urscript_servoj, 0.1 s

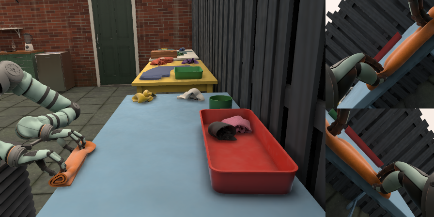R joints 49 38 -79 138 17 -136 135, 411 -77 18, 59 -1 -81, 81 0 59, 13, tips 13 29 104, 18 56 105, 4 54 105. L joints 48 41 -79 139 14 -132 133, 411 87 17, 59 0 -80, -80 0 -59, 13, tips 14 -29 103, 17 -52 105, 4 -57 104. Torso joints 166. Base. Camera 780 -773 425, -6 96 -29, 100 5 -4
servoj([0.8637, 0.6620, -1.3835, 2.4150, 0.3015, -2.3741, 2.3550]) # right
rq_move(213) # right
set_thumb([0.013, 0.029, 0.104]) # right
set_index([0.018, 0.056, 0.105]) # right
set_middle([0.004, 0.054, 0.105]) # right
servoj([0.8435, 0.7074, -1.3780, 2.4337, 0.2448, -2.3087, 2.3166]) # left
rq_move(215) # left
set_thumb([0.014, -0.029, 0.103]) # left
set_index([0.017, -0.052, 0.105]) # left
set_middle([0.004, -0.057, 0.104]) # left
set_torso([0.166])
set_base([0.000, 0.000, 0.0000])

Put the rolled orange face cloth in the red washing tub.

servoj([0.8717, 0.6654, -1.3753, 2.4103, 0.3104, -2.3635, 2.3509]) # right
rq_move(255) # right
set_thumb([0.014, 0.040, 0.100]) # right
set_index([0.017, 0.048, 0.103]) # right
set_middle([0.004, 0.050, 0.104]) # right
servoj([0.8510, 0.7109, -1.3698, 2.4291, 0.2536, -2.2990, 2.3124]) # left
rq_move(255) # left
set_thumb([0.014, -0.035, 0.101]) # left
set_index([0.017, -0.044, 0.103]) # left
set_middle([0.004, -0.056, 0.104]) # left
